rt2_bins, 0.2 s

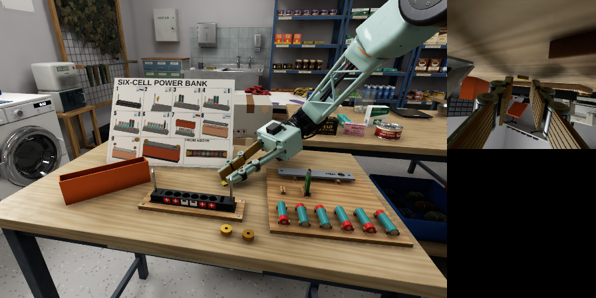R 642 -704 27, 67 66 -34, -70 72 0, 31. Base. Camera 552 -119 363, 17 -90 -40, -98 -19 1

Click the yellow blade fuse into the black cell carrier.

0 128 128 127 128 128 128 211 128 128 128
